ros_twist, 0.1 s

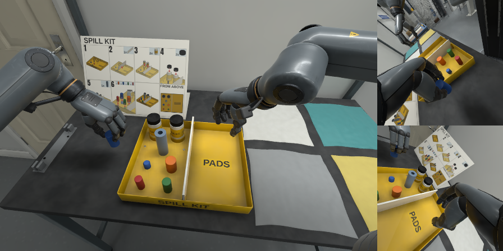R 438 -183 176, 0 0 -100, 96 29 0, 37, tips 17 20 124, 26 74 125, 6 73 124, -15 73 121. L 519 143 120, 0 0 -100, 36 93 0, 23, tips 16 -27 123, 25 -66 125, 6 -67 124, -14 -62 121. Base. Head -11 46. Camera 129 -16 519, 68 -14 -72, -20 -98 0

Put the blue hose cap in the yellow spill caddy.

right_twist: {linear: {x: 0.000, y: 0.000, z: 0.000}, angular: {x: 0.00, y: 0.00, z: 0.00}}
right_gripper: {position: 0.036}
right_thumb: {thumb_x: 0.000, thumb_y: 0.000, thumb_z: 0.000}
right_index: {index_x: 0.000, index_y: 0.000, index_z: 0.000}
right_middle: {middle_x: 0.000, middle_y: 0.000, middle_z: 0.000}
right_ring: {ring_x: 0.000, ring_y: 0.000, ring_z: 0.000}
left_twist: {linear: {x: -0.080, y: -0.121, z: -0.003}, angular: {x: 0.01, y: 0.05, z: -0.22}}
left_gripper: {position: 0.008}
left_thumb: {thumb_x: 0.000, thumb_y: 0.000, thumb_z: 0.000}
left_index: {index_x: 0.000, index_y: 0.000, index_z: 0.000}
left_middle: {middle_x: 0.000, middle_y: 0.000, middle_z: 0.000}
left_ring: {ring_x: 0.000, ring_y: 0.000, ring_z: 0.000}
cmd_vel: {linear: {x: 0.000, y: 0.000}, angular: {z: 0.00}}
head: {pan: 0.00, tilt: 0.00}
